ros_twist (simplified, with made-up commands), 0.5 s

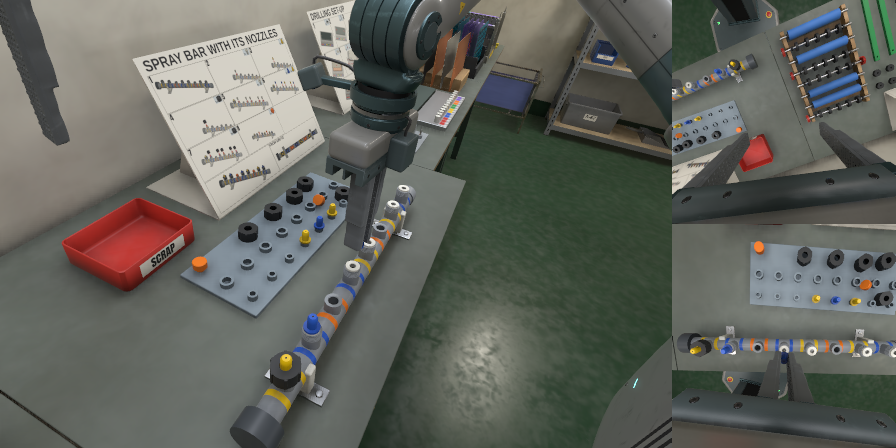R 446 -108 140, 0 0 -100, 11 -99 0, 12. L 594 221 319, 0 0 -100, 0 100 0, 128. Base. Camera 243 244 470, 45 -65 -61, -77 -63 10

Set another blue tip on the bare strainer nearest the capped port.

right_twist: {linear: {x: 0.001, y: 0.000, z: -0.034}, angular: {x: 0.00, y: 0.00, z: 0.00}}
right_gripper: {position: 0.000}
left_twist: {linear: {x: 0.000, y: 0.000, z: 0.000}, angular: {x: 0.00, y: 0.00, z: 0.00}}
left_gripper: {position: 0.128}
cmd_vel: {linear: {x: 0.000, y: 0.000}, angular: {z: 0.000}}
